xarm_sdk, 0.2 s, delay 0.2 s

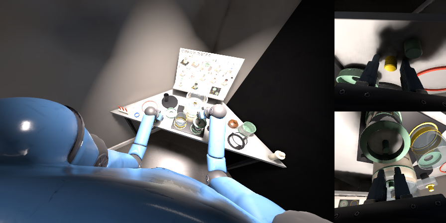R 556 -64 970, 40 24 -88, -52 85 0, 19. L 530 235 817, 40 -7 -91, 18 98 0, 44. Base. Camera 98 22 1625, 53 18 -83, 32 -95 0
right.set_servo_cartesian([556.4, -63.8, 970.4, -179.9, 28.2, -148.7])
right.set_gripper_position(176)
left.set_servo_cartesian([530.2, 235.2, 816.8, -179.9, 23.9, 169.7])
left.set_gripper_position(394)
base.move(0.0, 0.0, 0.0)

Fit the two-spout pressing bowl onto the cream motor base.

right.set_servo_cartesian([555.3, -63.3, 971.0, -179.8, 28.7, -148.6])
right.set_gripper_position(4)
left.set_servo_cartesian([529.8, 237.1, 817.5, -179.9, 24.0, 169.7])
base.move(-0.1, 0.1, 0.0)
